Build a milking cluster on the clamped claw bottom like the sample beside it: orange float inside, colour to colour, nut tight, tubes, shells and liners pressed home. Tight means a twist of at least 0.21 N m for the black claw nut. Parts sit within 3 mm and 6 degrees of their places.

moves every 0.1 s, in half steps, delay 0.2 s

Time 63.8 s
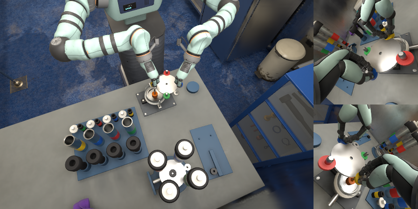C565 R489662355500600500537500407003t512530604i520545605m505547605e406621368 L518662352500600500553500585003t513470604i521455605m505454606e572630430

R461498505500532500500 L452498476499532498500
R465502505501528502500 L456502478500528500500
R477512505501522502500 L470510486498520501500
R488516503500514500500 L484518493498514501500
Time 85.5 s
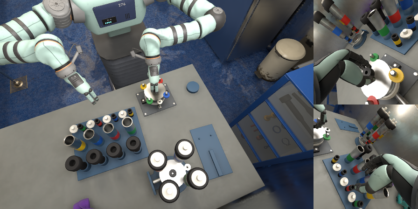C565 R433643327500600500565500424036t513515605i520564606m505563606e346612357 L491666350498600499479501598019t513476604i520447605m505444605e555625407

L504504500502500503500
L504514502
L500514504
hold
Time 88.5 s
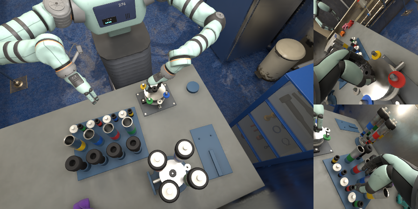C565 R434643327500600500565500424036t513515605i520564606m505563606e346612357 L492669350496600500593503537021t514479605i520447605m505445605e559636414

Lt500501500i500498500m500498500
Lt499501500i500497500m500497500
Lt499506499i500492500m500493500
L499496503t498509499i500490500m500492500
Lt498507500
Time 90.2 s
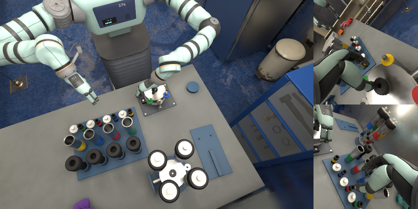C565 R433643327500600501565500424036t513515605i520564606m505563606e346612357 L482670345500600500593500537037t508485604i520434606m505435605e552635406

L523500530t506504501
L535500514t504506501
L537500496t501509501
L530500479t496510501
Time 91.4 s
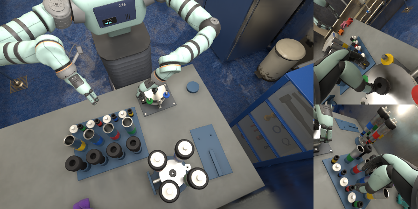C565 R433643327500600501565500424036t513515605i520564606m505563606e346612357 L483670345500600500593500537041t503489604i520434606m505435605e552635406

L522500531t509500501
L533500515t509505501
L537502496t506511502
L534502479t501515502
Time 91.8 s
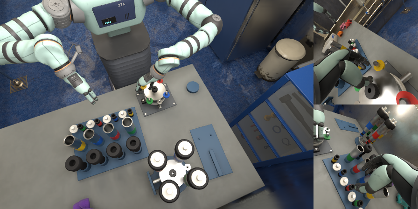C565 R433643327500600500565500424036t513515605i520564606m505563606e346612357 L485669350500600500593500537026t517473602i520434606m505435605e556635410

L522504467t495519503
L507504463t488522503
L494504468t483523503
L486504481t475522502
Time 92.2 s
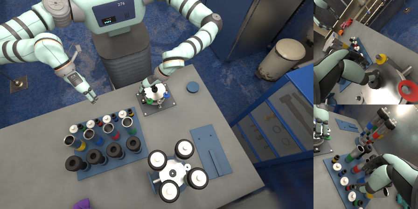C565 R433642328500600500565500424036t513515605i520564606m505563606e346612357 L487669346500600500593500538030t534477602i520434606m505435605e554635408

L482506502t473523501
L486506523t478522499
L496500540t485517497
R501492509497500499500 L510498543t494514497
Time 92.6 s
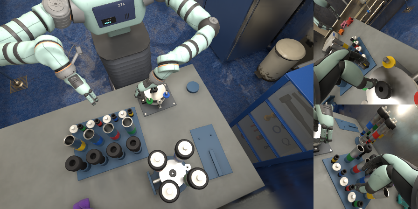C565 R433643326500600501565501424036t513515605i520564606m505563606e346612357 L482669344500600500593499538042t506489604i520434606m505435605e552635406

L526498534t503515499
L537500522t509518501
L543504504t513523503
L539506495t521527504
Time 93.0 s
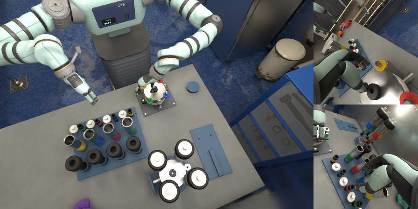C565 R433643327501600500565499424036t513515605i520564606m505563606e346612357 L484668349500600499593500536031t491478599i520434606m505435605e556634410

L521504499t525521503
Lt515499501
R496498500 Lt504487501
Lt499485501
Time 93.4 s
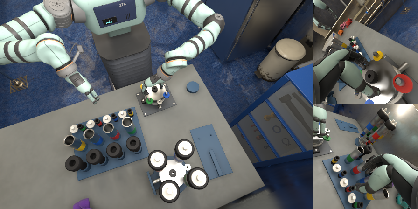C565 R434642327500600500565500424036t513515605i520564606m505563606e346612358 L490670349500600500593500537055t514503603i520434606m505435605e557635411

hold
Lt498493500
L501498497t498492500
L498498482t498491500
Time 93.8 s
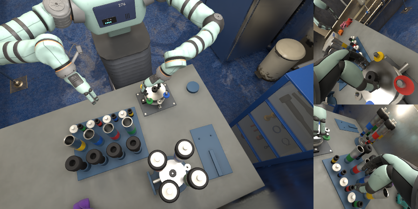C565 R434643327500600500565500424036t513515605i520564606m505563606e346612358 L489669348500600500593500537045t514492604i520434606m505435605e557635411

L492498472t497491500
L478498476t497490500
L468498489t499490499
L466496509t502491499
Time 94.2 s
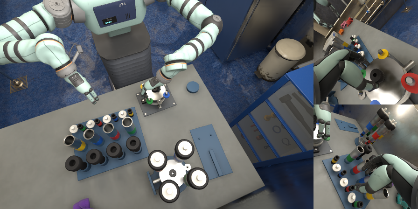C565 R434643327500600500565500424036t513515605i520564606m505563606e346612357 L488670344500600500593500537042t510489605i520434606m505435605e554635408

L474496526
L489496535t503499500
L504498537t503502501
L520498528t502505501
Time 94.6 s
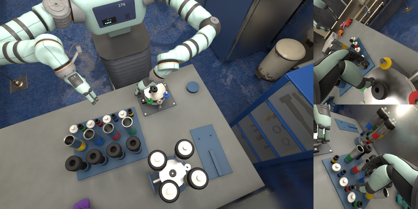C565 R433643327500600500565500424036t513515605i520564606m505563606e346612358 L482669347500600500593500537032t511479604i520434606m505435605e553635407

L532498513t501508501
L535498495t499509501
L531500478t496510501
L519500467t493509500
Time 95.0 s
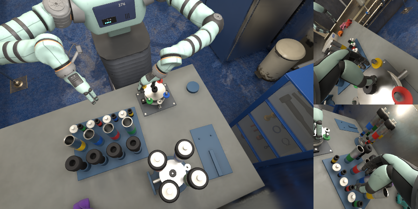C565 R433642327500600500565499424036t513515605i520564606m505563606e346612357 L488669350500600500593500537035t521482604i520434606m505435605e557635411

L502500461t490507500
L481498469t489499499
L468496487t490494499
L465496508t493491499
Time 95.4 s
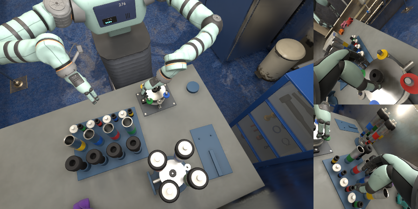C565 R434643327500600500565500424036t513515605i520564606m505563606e346612357 L487670343500600500593500537049t512496604i520434606m505435605e554635408

L471496525t498491500
L487496536t502493500
L503496538t507496501
L520498532t510501502
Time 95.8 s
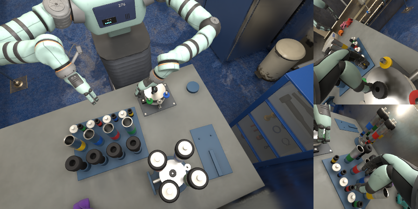C565 R433643327500600500565500424036t513515605i520564606m505563606e346612358 L482669347500600500593500537036t502483603i520434606m505435605e553635407

L534500517t510507502
L540502496t507511502
L536502478t502514502
L519502467t496514501
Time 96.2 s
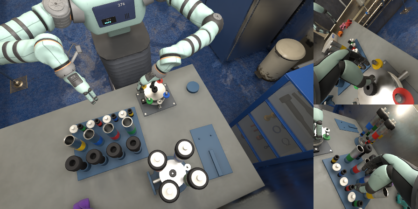C565 R433642327500600500565499424036t513515605i520564606m505563606e346612357 L487669351500600500593500537030t519478603i520434606m505435605e557635411

L502500461t490511501
L483500468t488503500
L470498486t490496500
L465494508t493491500
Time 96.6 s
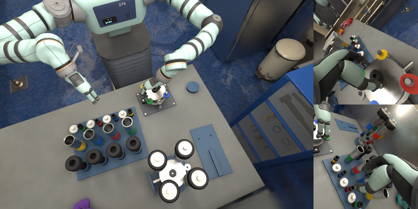C565 R434643327500600500565500424036t513515605i520564606m505563606e346612357 L487670343500600500593500537052t514499604i520434606m505435605e554635408

L471494525t497488500
L483494537t503488501
L499496540t510490501
L518498533t513497501
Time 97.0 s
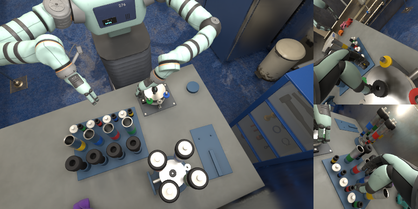C565 R433643327500600500565500424036t513515605i520564606m505563606e346612358 L482669348500600500593500536035t501482603i520434606m505435605e553634407

L535500518t512504502
R506498501 L538502497t508509502
L533502477t503512502
L518502465t497513501
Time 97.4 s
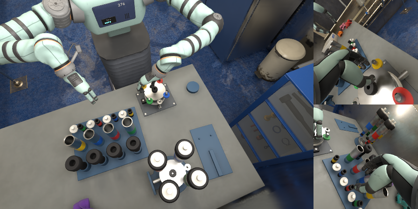C565 R433642328500600500565499424036t513515605i520564606m505563606e346612357 L487669351500600500593500537030t519477604i520434606m505435605e557635411

L503500463t491511501
L485500469t485505500
L471498483t487496500
L464496503t490489500
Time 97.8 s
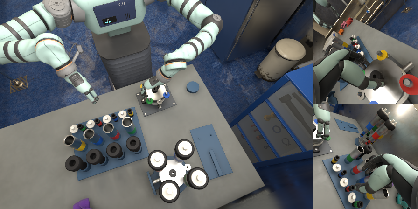C565 R434643327500600500565500424036t513515605i520564606m505563606e346612357 L488670344500600500593500537053t519500604i520434606m505435605e554635408

L468496524t496487500
L481494538t502486500
L498496542t510486501
L512496535t516487502
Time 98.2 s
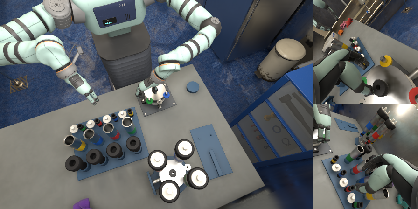C565 R434643327500600500565500424036t513515605i520564606m505563606e346612357 L483670346500600500593500537046t496493602i520434606m505435605e553635407

L522494524t524491503
L527496509t528495503
L524496501t530501503
L517496504t530506503
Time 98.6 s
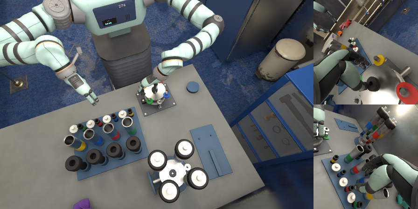C565 R433643326500600500565500424036t513515605i520564606m505563606e345612358 L488670348500600500593500536026t498474600i520434606m505435605e557634411

Lt529511503
Lt527514503
Lt528517502
Lt528520502
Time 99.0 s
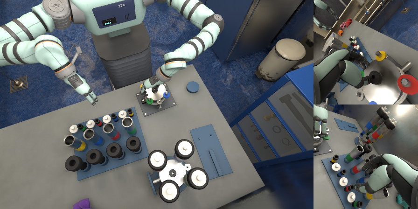C565 R433643326500600500565500424036t513515605i520564606m505563606e345612358 L489669347500600500593500536024t505472601i520434606m505435605e557634411

Lt528523501
Lt528524501
Lt529520499
Lt513504498
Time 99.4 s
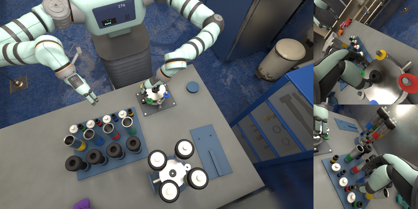C565 R434643327500600500565500424036t513515605i520564606m505563606e346612357 L490670349500600500593500537048t526495604i520434606m505435605e557634411

L502500499t488494501
L512502500t484491502
L519500505500492500500t485491502
L514498508500464500500t492495500
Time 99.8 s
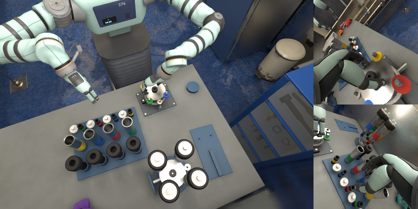C565 R433643327500600500565500424036t513515605i520564606m505563606e346612357 L491670349500600500593500537045t521493604i520434606m505435605e558635412

L506496506500438500500
L500496504500428500500
L499496503500426500500t499499500
L498498501500426500500
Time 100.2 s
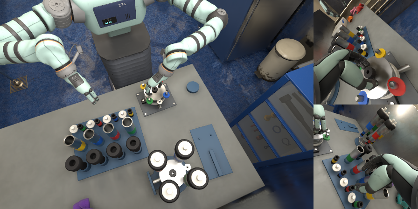C565 R434643327500600500565500424036t513515605i520564606m505563606e346612357 L492670350500600500571500570040t514488604i520434606m505435605e562631416

L498498501498424501500
L499496503498424501500
L499496503500432500500
L498496501500460500500
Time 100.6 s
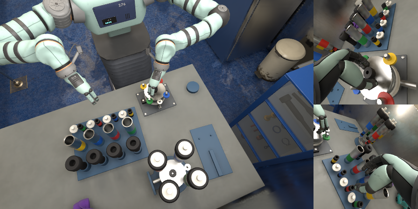C565 R434643327500600500565500424036t513515605i520564606m505563606e346612357 L492670350500600500516500599040t513487604i520434606m505435605e560627414

L498496501m501500500
hold
hold
hold
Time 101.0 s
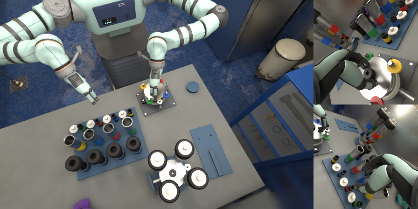C565 R434643327500600500565500424036t513515605i520564606m505563606e346612357 L492670349500600500505500600040t513487604i520434606m505435605e558626411

hold
L502498503
L505500504
hold
hold
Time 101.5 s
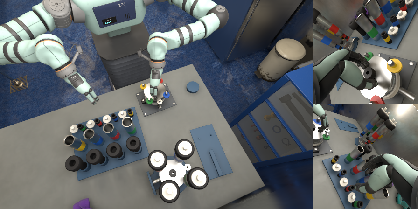C565 R434643327500600500565500424036t513515605i520564606m505563606e346612357 L493670350500600500505500600040t513487604i520434605m506435605e559626412

hold
L497494502500498500500t500495500i500505500m500505500
hold
L498494504i500505500m500505500
L499496503t500496500i500506500m500505500
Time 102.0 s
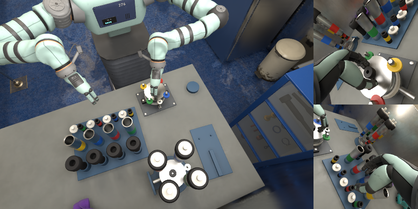C565 R434643327500600500565500424036t513515605i520564606m505563606e346612357 L492670350500600500504500600035t513485604i520437606m506437605e558625411

Li500506500m500504500
Lt499496500i500506500m500505500
Lt499496500i500506500m500505500
Lt500499500i500506500m500505500
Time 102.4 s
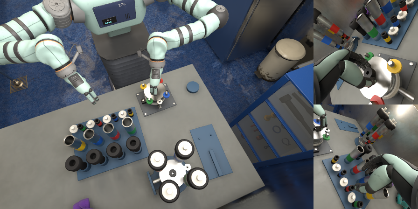C565 R434643327500600500565500424036t513515605i520564606m505563606e346612357 L492670350500600500504500600025t513480604i520444606m506443605e558625411

Lt501489497i499506498m499505498
Lt502477492i498511495m499510495
Lt504467486i497515493m499514493
Lt503469487
Lt503469486i498516494m499515493
